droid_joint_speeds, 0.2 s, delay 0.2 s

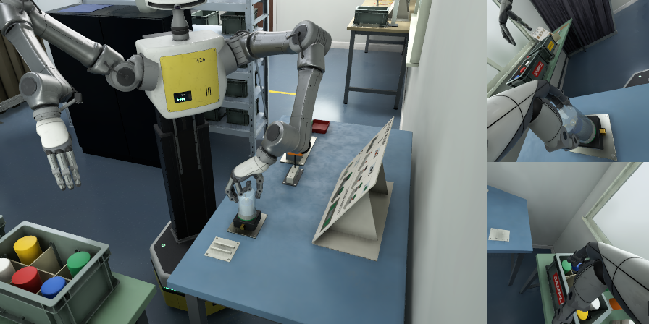R joints 12 136 -32 135 81 -19 53, 478 -476 288, 0 0 -100, 100 0 0, 104, tips 9 -10 133, 25 112 135, 7 113 135, -11 113 131. L joints 105 34 -132 86 4 37 72, 593 -15 116, 1 0 -100, 32 95 1, 51, tips 13 -15 134, 26 -82 135, 6 -83 135, -11 -44 64. Torso joints 755. Base. Camera 1469 -424 841, -77 36 -53, 44 90 -4

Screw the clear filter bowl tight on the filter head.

[0.01, 0.01, 0.01, 0.00, 0.03, -0.01, -0.02, 0.00, 0.000, 0.000, 0.000, 0.000, 0.000, 0.000, 0.000, 0.000, 0.000, 0.000, 0.000, 0.000, -0.16, -0.58, 0.21, -1.07, -0.82, 1.53, -1.31, 0.65, 0.001, 0.000, -0.005, 0.000, 0.000, 0.000, 0.000, 0.000, 0.000, 0.000, -0.004, -0.005, -0.005, 0.000, 0.000, 0.00]
